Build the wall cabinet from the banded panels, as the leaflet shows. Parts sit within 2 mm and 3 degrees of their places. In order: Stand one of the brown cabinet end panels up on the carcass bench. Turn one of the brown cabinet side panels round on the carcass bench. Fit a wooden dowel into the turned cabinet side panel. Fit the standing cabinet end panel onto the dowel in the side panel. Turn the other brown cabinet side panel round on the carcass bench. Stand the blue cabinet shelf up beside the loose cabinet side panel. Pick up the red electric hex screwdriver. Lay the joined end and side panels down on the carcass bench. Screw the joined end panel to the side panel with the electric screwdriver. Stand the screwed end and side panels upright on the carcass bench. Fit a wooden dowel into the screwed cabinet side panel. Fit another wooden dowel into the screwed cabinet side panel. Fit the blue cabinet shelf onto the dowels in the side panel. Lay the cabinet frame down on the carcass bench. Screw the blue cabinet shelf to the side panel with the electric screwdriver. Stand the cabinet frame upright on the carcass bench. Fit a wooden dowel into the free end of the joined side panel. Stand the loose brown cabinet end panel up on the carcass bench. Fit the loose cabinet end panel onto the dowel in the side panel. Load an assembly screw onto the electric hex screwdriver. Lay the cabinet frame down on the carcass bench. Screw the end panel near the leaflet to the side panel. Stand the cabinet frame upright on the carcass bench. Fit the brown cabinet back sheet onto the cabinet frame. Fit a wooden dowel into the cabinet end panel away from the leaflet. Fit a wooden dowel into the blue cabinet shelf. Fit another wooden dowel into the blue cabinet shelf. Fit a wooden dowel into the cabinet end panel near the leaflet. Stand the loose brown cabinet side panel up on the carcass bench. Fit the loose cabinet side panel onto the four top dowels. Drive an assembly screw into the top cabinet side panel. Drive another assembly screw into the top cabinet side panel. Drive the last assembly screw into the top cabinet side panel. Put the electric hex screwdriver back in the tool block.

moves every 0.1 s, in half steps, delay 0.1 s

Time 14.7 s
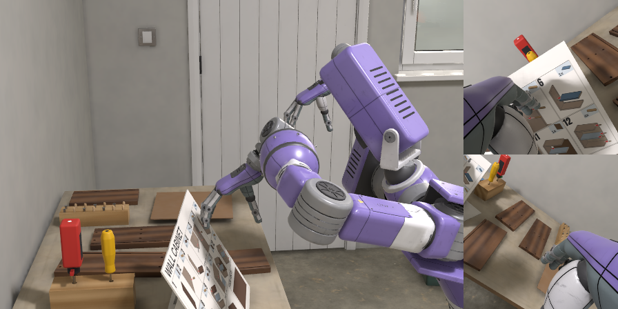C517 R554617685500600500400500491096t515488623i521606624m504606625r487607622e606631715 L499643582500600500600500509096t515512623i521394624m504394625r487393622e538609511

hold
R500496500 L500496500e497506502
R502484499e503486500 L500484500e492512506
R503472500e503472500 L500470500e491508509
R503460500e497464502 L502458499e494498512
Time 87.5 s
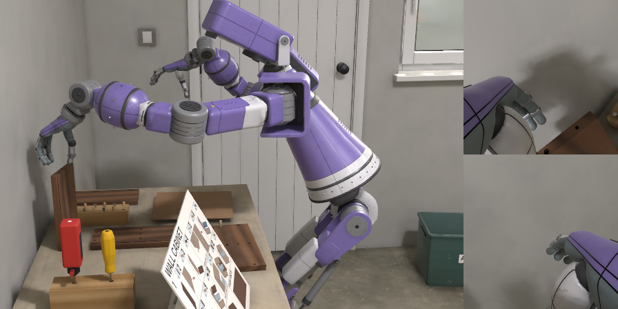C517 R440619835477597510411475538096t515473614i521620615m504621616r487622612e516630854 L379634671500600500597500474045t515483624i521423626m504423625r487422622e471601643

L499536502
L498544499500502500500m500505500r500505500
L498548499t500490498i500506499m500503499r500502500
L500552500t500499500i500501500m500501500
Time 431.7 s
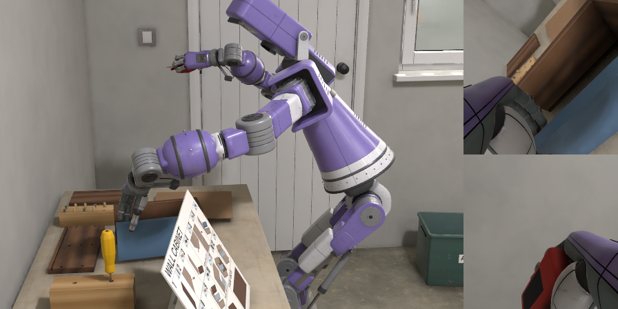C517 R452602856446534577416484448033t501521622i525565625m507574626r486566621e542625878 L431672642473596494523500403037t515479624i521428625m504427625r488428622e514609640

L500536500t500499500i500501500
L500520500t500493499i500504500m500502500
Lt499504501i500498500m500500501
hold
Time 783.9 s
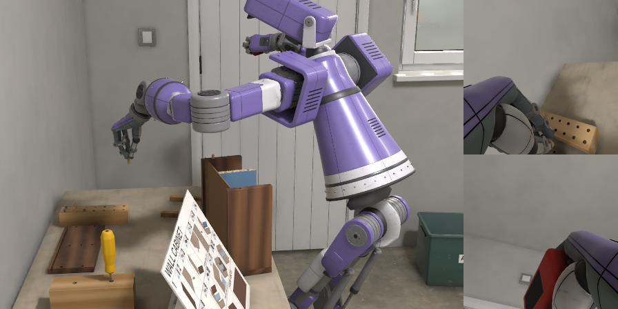C517 R523586860490534593401483496033t497521621i521565624m504574626r484567622e612612828 L424637697498600501582503443000t515460624i524448626m506450625r490460561e486589621

L531474486499518498500
L515486494
hold
hold
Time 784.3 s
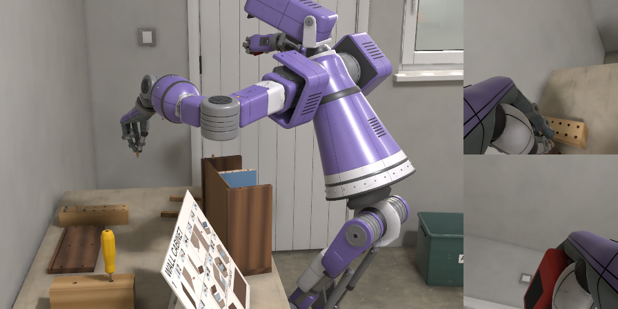C517 R523586860490534593401483496033t497521621i521565624m504574626r484567622e612612828 L430633694498600501575502434000t515460624i524448626m506450625r490460561e492592617

hold
B501499503
B504496513
B509492527
B514488541
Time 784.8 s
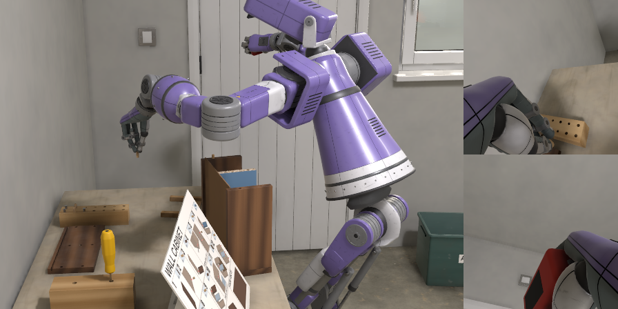C517 R520586860489534593402483494033t497521621i521565624m504574626r484567622e610612829 L430633692499600501577502436000t515460624i524448626m506450625r490460561e493592616

B518485553
B521483562
B524482570
B525482571
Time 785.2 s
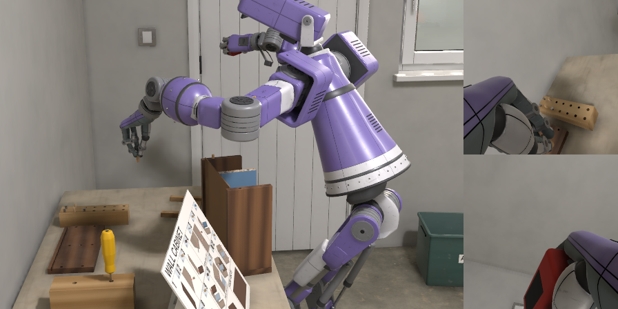C517 R496586859474534590404483479033t497521621i521565624m504574626r484567622e589612843 L433633679498600501586502449000t515460624i524448626m506450625r490460561e507592614

B525481572
B523482568
B521483563
B519485556
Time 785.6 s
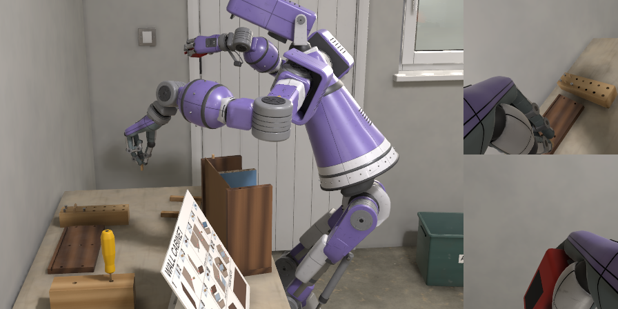C517 R461587850455534583410484459033t497521621i521565624m504574626r484567622e556612855 L438633662498600501595502468000t515460624i524448626m506450625r490460561e525592614

B515488545
B510492531
B505495517
hold
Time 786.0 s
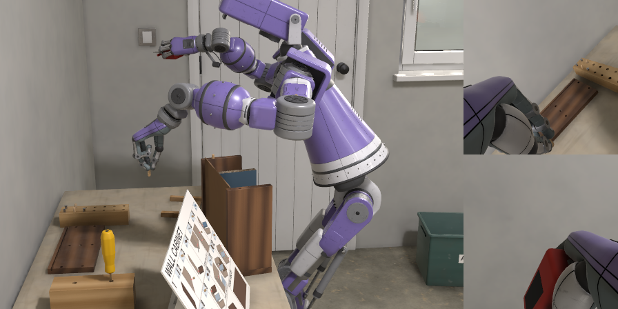C517 R440587841444535575417484446033t497521621i521565624m504574626r484567622e534612859 L444633651498600500598502482000t515460624i524448626m506450625r490460561e538592616

hold
hold
hold
hold
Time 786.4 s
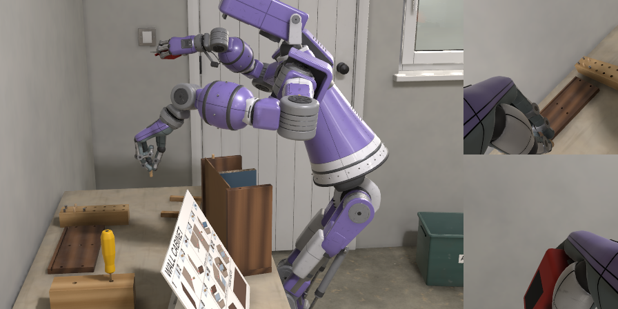C517 R439586840443534575418483445033t497521621i521565624m504574626r484567622e533612859 L445633650498600500599502483000t515460624i524448626m506450625r490460561e538592616

hold
L518494501500506500500
L540488503500514500500
L560482502500520500500
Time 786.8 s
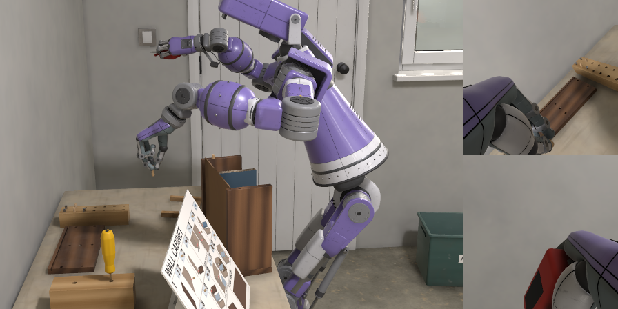C517 R439586840443534575418484445033t497521621i521565624m504574626r484567622e533612859 L448632651498600500598502480000t515460624i524448626m506450625r490460561e540593616

L576478503500526500500
L586476504502530500500e571536511
L592474504502532500500e569542517
L592472506500534500500
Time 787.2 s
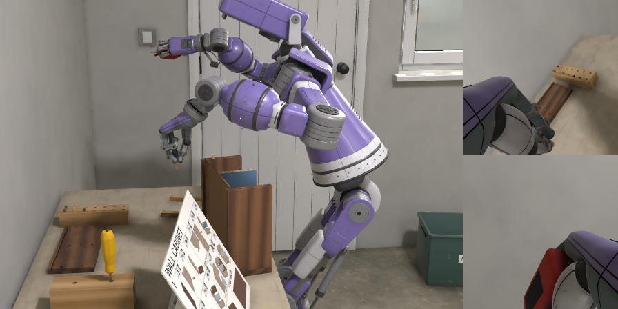C517 R439587840443534575418484445033t497521621i521565624m504574626r484567622e533612859 L465627651497600501592503461000t515460624i524448626m506450625r490460561e553598617

L594474506500534500500
L592474504502532500500e557530524
L592478504502532498500e548532525
L574502503500528498500
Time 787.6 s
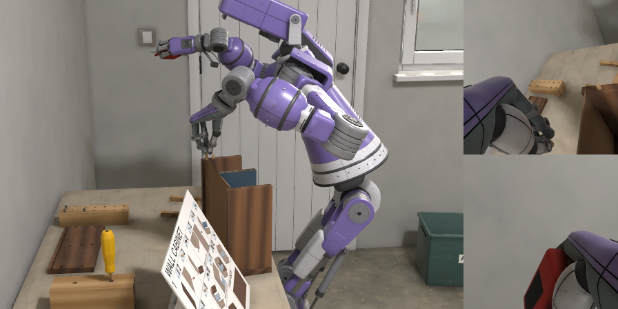C517 R439586840443534575418484445033t497521621i521565624m504574626r484567622e533612859 L485621653497600502579504439000t515460624i524448626m506450625r490460561e568606622

L554526504500520498500
L530536502500510498500
L510530501
L500518498
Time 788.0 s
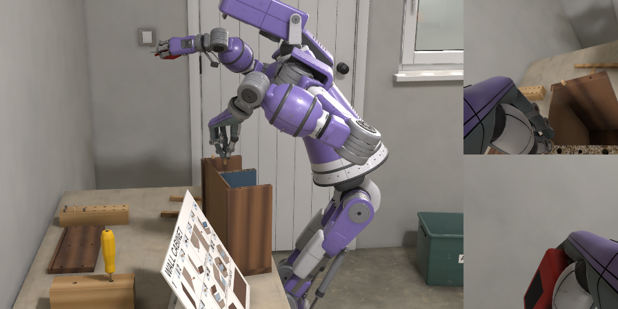C517 R439586840443534575418483445033t497521621i521565624m504574626r484567622e533612859 L495626653497600502571503430000t515460624i524448626m506450625r490460561e577611628

hold
hold
hold
L498504500500502494500e488498493
L496510500499502488500e481490487
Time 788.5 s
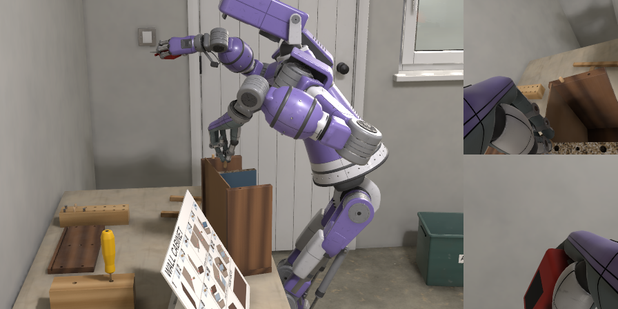C517 R439586840443534575418484445033t497521621i521565624m504574626r484567622e533612859 L495628653498600502571503430000t515460624i524448626m506450625r490460561e578611628

L496512500497500488500e483486487
L498512500497500490500
L500510500
L500510500
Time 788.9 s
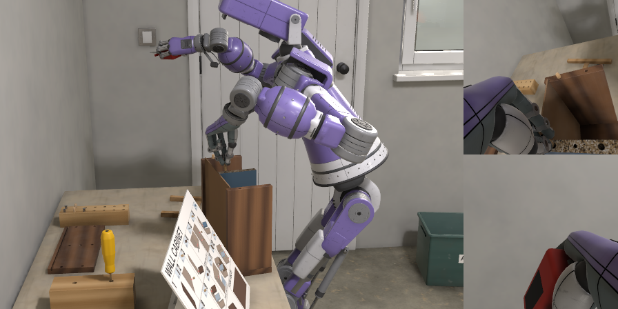C517 R439587840443534575418484445033t497521621i521565624m504574626r484567622e533612859 L495630653506600500571496429000t515460624i524448626m506450625r490460561e574608625

hold
hold
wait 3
L502502500
L502504500502498500500
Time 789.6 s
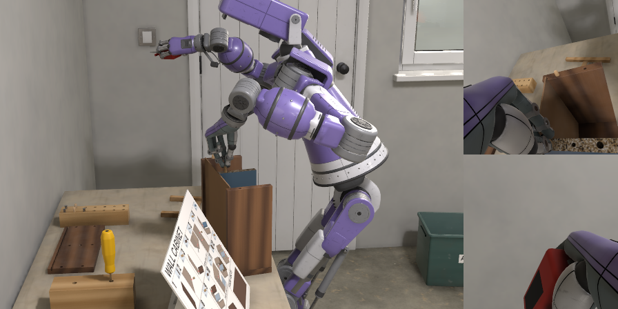C517 R439586840443534575418484445033t497521621i521565624m504574626r484567622e533612859 L495631653506600500571496429000t515460624i524448626m506450625r490460561e574608626

L500504500
L500506500500500498500
hold
hold
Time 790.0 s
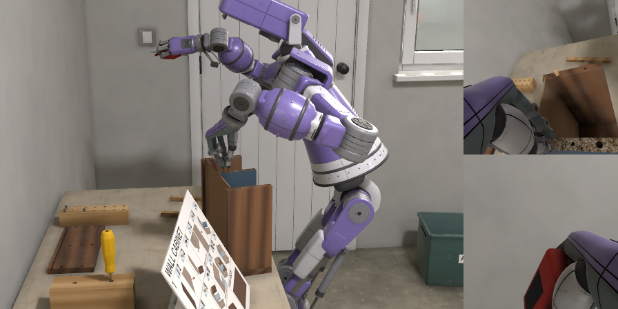C517 R439586840443534575418483445033t497521621i521565624m504574626r484567622e533612859 L495632653507600501571496430000t515460625i524449626m506450624r490460561e575608626

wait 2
Rt513548480r502495499 Lt500498499i500499500m500497501r500499500
L500502500t500513501i502485502m501482503r500500502
Lt500530500i502469501m501469502r500500504
Lt500534500i501467500m501468501r500500504
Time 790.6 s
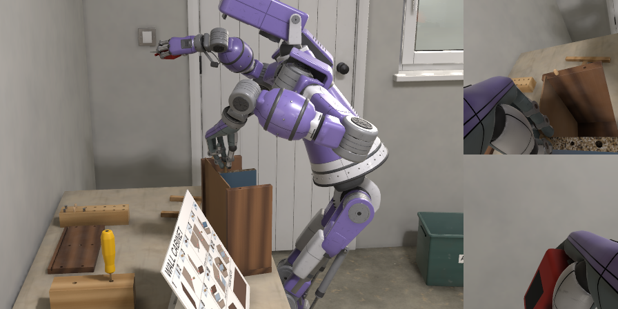C517 R439586840443534575418484445033t496521621i521565624m504574626r484567622e533612859 L495632653507600501571495430011t515466625i525440627m507440626r490460562e575608626

Li498477498m499477499r500500503
hold
Lm499495499
hold
